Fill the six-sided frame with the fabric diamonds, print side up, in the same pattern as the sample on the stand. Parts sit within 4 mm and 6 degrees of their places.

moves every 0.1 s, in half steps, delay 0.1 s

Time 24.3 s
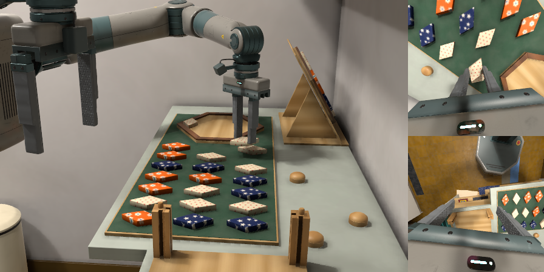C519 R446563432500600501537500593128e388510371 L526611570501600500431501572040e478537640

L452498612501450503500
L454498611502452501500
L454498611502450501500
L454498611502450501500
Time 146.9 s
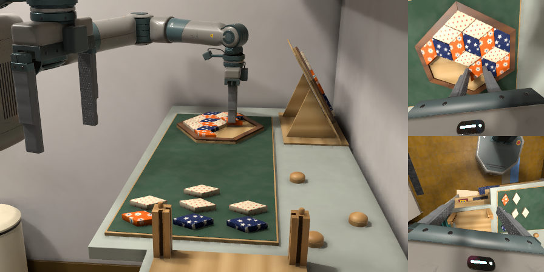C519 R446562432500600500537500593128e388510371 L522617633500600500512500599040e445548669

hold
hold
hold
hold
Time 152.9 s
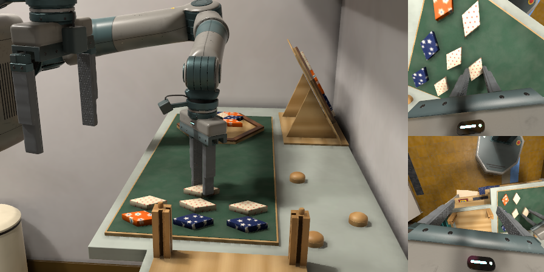C519 R446562432500600501537500593128e387509371 L499620508500600500450500586040e498534591

L501454520500486500500
L503458543500474500500
L508466568500464500500e484482564
L512478594500456500500e477488593
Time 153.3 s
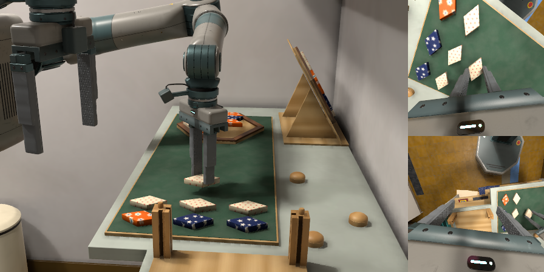C519 R446562432500600501537500593128e387509371 L499614511500600500444500583040e497530594

L513486614500452500500e470494607
L515494627500452500500e462504619
L516496632502452501500e457510620
L516498632502452501500e451514618
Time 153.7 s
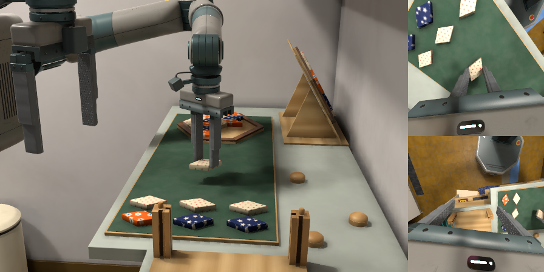C519 R446562432500600501537499593128e387509371 L501611528500600499424501565040e492529612

L516498632502450501500e445516617
L517498631500450500500e439518611
L519498632500450500500
L516500632503452499500
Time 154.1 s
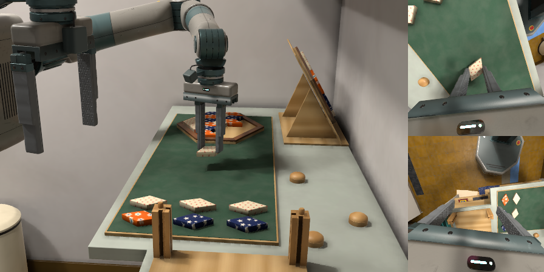C519 R446562432500600501537500593128e387509371 L504611550500600499409500541040e482531632

L516498632503452499500
L516498632503452499500
L517500631500452500500
L517502631502452501500e424524575
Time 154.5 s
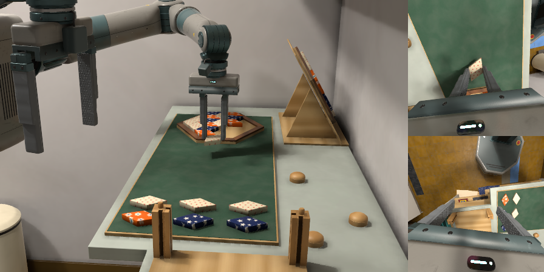C519 R446562432500600501537500593128e387509371 L506611570500600500401500517040e469536649

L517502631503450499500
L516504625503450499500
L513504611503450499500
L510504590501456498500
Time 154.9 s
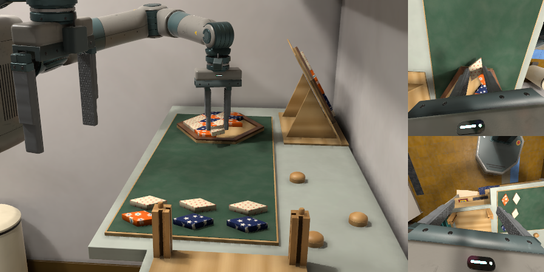C519 R446562432500600501537500593128e388510372 L509612595500600500401500485040e456541662

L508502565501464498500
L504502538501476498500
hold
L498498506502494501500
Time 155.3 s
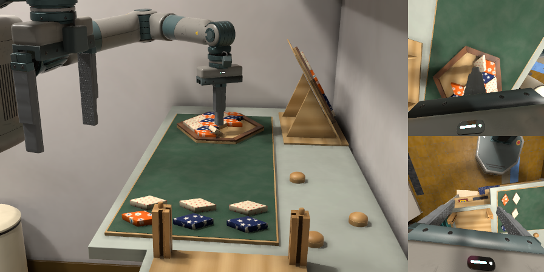C519 R446562432500600500537500593128e388510372 L511613608500600499407500463000e449545667

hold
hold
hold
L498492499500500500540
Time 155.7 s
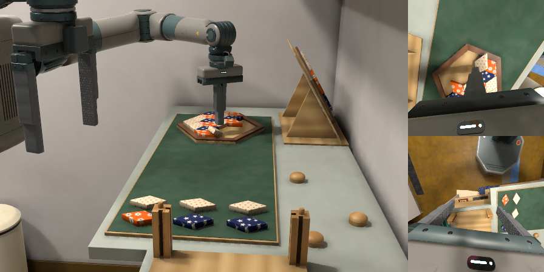C519 R446562432500600500537500593128e388510372 L511613609500600500408500460000e449545667

L498488499500502500540
L497484498496508502540
L498484496492514504522
L498486496487524508500
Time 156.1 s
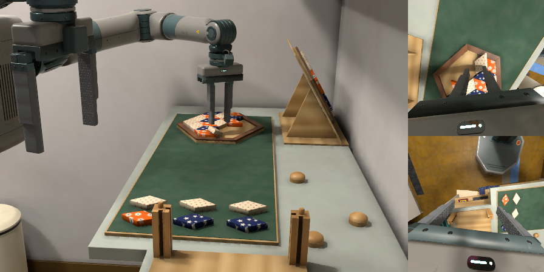C519 R446562432500600500537500593128e388510372 L511611609499600499407499462052e449545667

L499490494485532512500
L497494493484538513500
L498496492482538512500
L498496492482538512500
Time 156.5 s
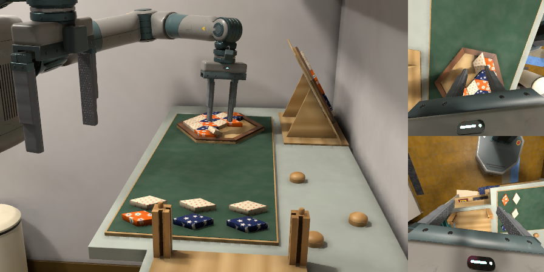C519 R446562432500600500537500593128e388510372 L511610608491599491402490480052e449545666

L499496494482538512500
L499494494481540514500
L499496494483540515500
L499496494483540515500
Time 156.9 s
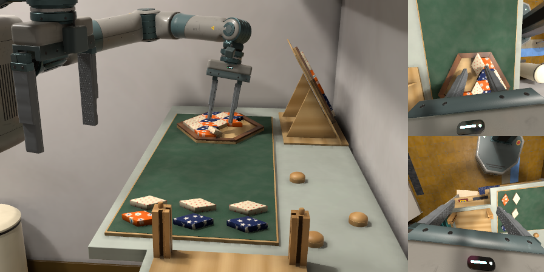C519 R446562432500600500537500593128e388510372 L511610607481597484402481505052e452544665

L499496494482540512500
L496496495482538512500
L498498496482538512500
L498502496484538513500e537492469
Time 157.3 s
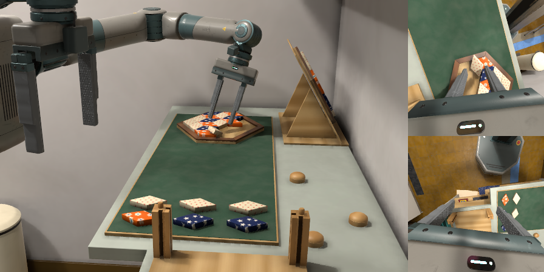C519 R446562432500600500537500593128e388510372 L511609606469593479407476529052e457544661

L498506496483540515500
L498506496483540515500
L497506498482538512500
L496504499486532510500
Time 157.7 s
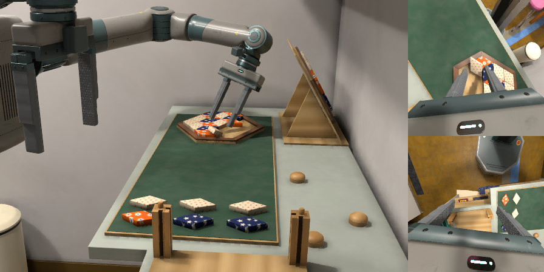C519 R446562432500600500537500593128e388510372 L511611606456587479419473552052e463543656

L496502499488524507500
L496500499494516506500
hold
hold
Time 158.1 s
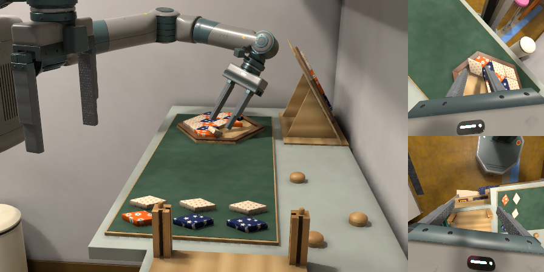C519 R446562432500600500537500593128e388510372 L511611606450584479429473565052e467543653

hold
hold
hold
hold
L497498498
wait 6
L492506497501500496500
L486516496500500493500
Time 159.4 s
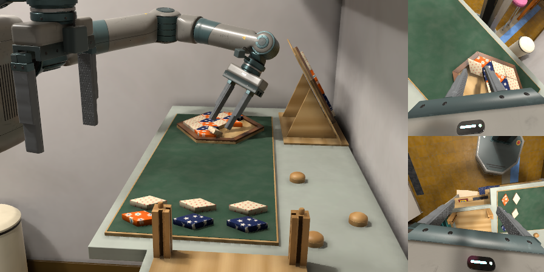C519 R446562432500600500537500593128e388510372 L511612606449584480429473565052e467543652

L483522493498500492500
L483520493
L487514494
L493508496
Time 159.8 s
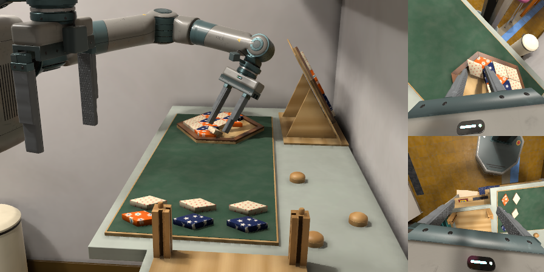C519 R446562432500600500537500593128e388510372 L509614605452585480428475565052e465545655

hold
L497498498501500498500
hold
L497496501501500498460
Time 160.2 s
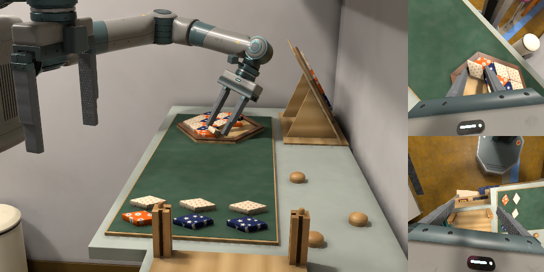C519 R446562432500600500537500593128e388510372 L508616605453586479428476565052e464545655

L498498499500500500460
L498498499500500500460
L498498499500500500490
L498488499500500500490
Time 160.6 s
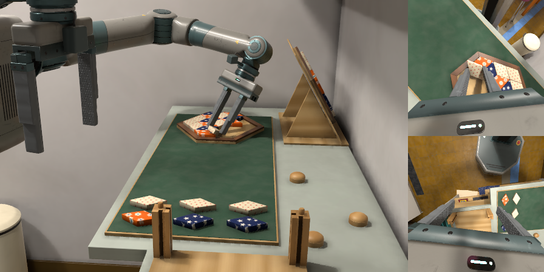C519 R446562432500600500537500593128e388510372 L508616605453586480428476565040e464545655

L498476499500500500490e498488499
L497462498e502482497
L496456499e501486498
L497460501502500497500e496490502
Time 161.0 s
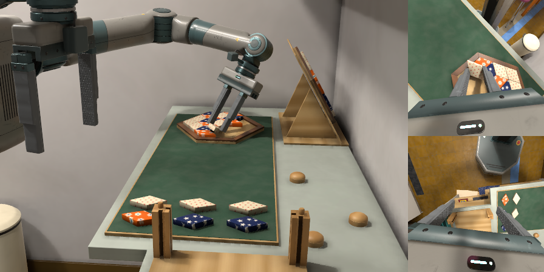C519 R446562432500600500537500593128e388510372 L508614605453586480428476565040e464544656

L501472503505498489500e489496509
L501488506509498479500e479494517
L503498507513498470500
L503506509517498463500
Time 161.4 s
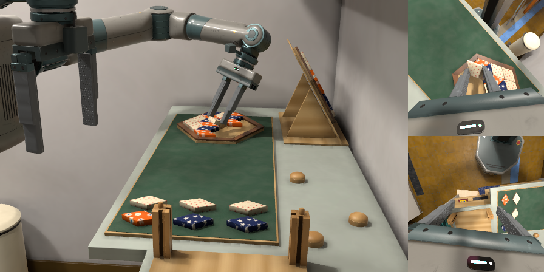C519 R446562432500600500537500593128e388510372 L509609605458589481426478564040e462542657

L505510511518498459500
L505514511518498459500
L505514511516498458500
L506512509515498462500
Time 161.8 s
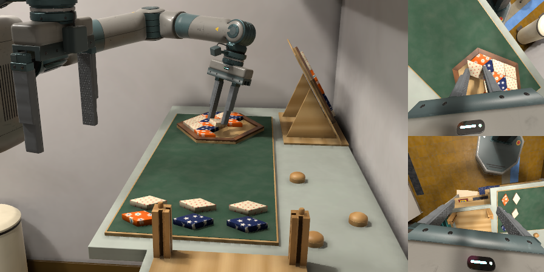C519 R446562432500600500537500593128e387510372 L510610607479597491422489561040e455543663

L504508508514498468500
L503504502510498478500
L502500501
hold
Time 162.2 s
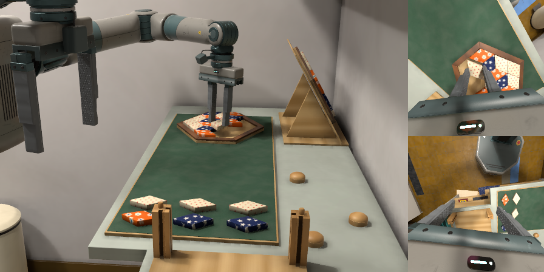C519 R446562432500600500537500593128e388510372 L511613608498600499420499560040e449546666

hold
hold
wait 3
L495506497
L493512496
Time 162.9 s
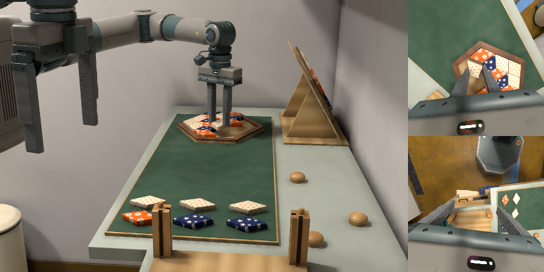C519 R446562432500600500537500593128e388510372 L511613608500600500420500560040e449546667

L493516496
L494514498
L494510501
L493506503
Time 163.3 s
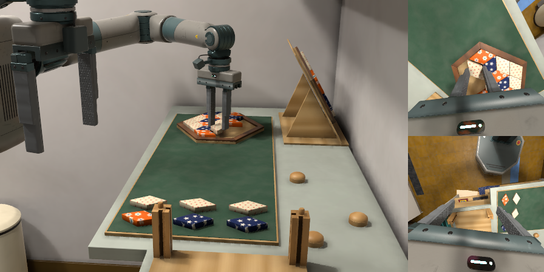C519 R446562432500600500537500593128e388510372 L510615608500600500420500560040e449546667

L494504501
L494504501
hold
L498502499
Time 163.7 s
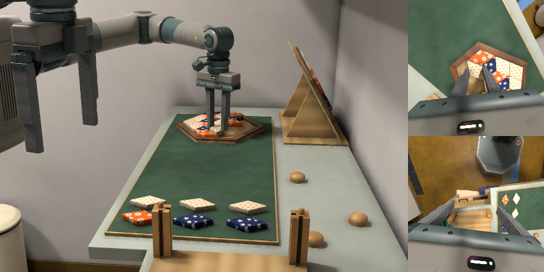C519 R446562432500600500537500593128e388510372 L510617608500600500420500560040e448547667

L498500499
L498500499501500498512
hold
hold
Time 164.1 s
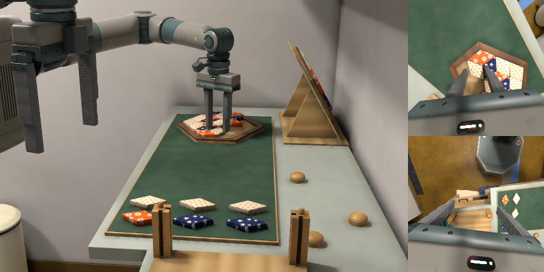C519 R446562432500600500537500593128e388510372 L510617608500600500420500560052e448547667

hold
L498496499
L498486499
L497478498
L497476486500502500500
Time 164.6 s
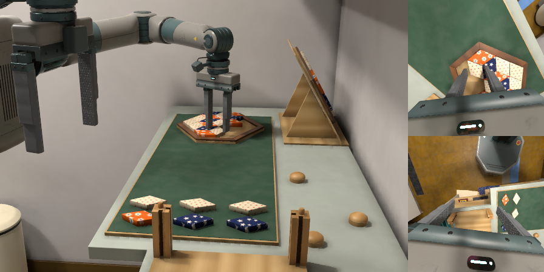C519 R446562432500600500537500593128e388510372 L510616608500600500420500560052e448547667

L494480470500504500500
L491486444500506500500
L486490419500508500500
L484492394500510500500e561468454
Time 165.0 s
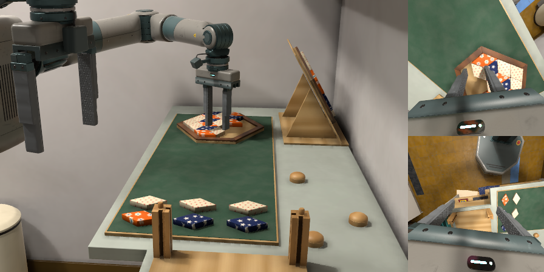C519 R446562432500600500537500593128e388510372 L509614604500600500421500561052e450545666

L482494378500510500500
L480496370500512500500
L480498367499512502500
L478498366497512501500
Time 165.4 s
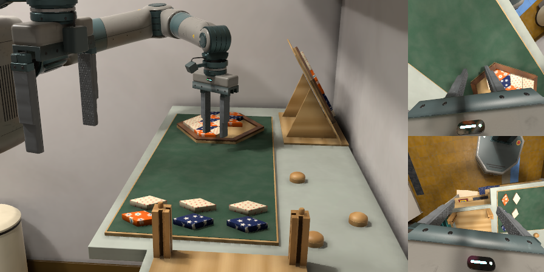C519 R446562432500600500537500593128e388510372 L507613583500600501425500566052e462540657

L478498366497510501500e579470409
L478498366498510499500e579470399
L481498365498510499500e576472392
L481498365498510499500e571476384
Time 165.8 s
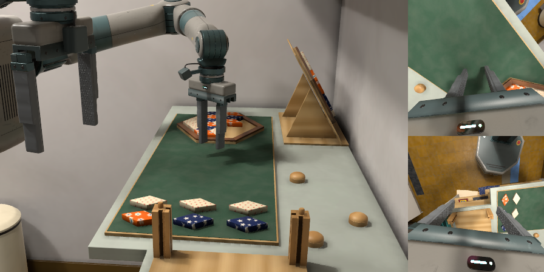C519 R446562432500600500537500593128e388510372 L504613560500600501430500571052e476535642

L481498365497510501500
L480498367499512502500
L480498367500512500500
L481498368498512499500e547488370
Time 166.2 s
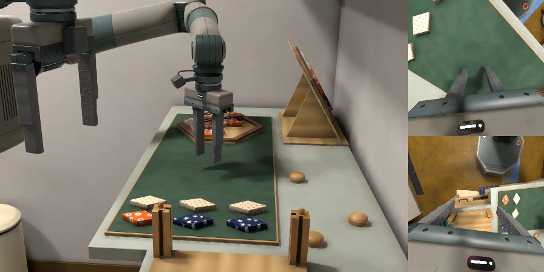C519 R446562432500600500537500593128e388510372 L502613537500600501434499575052e488531622

L480498367498510499500e540488371
L481498368498510499500e532492371
L480498367498510499500e526494369
L480500367498512499500
